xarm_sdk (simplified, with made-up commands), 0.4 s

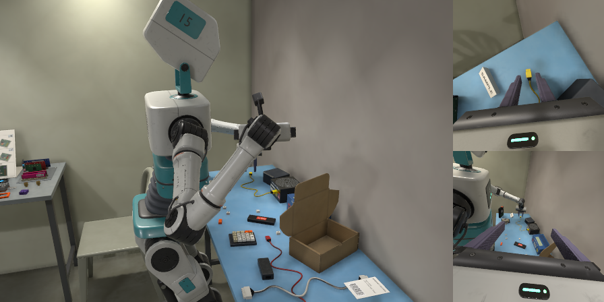R 263 -322 466, 33 89 -32, 94 -33 5, 128. L 460 439 41, 15 37 -91, 93 -37 0, 39. Base. Camera -100 -1320 784, 23 92 -33, 97 -25 -2
right.set_servo_cartesian([263.0, -321.5, 465.8, 171.0, -71.3, 79.1])
right.set_gripper_position(850)
left.set_servo_cartesian([459.8, 439.1, 40.7, 179.8, -23.8, 68.6])
left.set_gripper_position(259)
base.move(0.0, 0.0, 0.0)

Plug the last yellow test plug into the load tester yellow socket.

left.set_servo_cartesian([463.3, 443.3, 24.3, 179.9, -24.2, 67.8])
base.move(0.2, 0.0, 0.0)
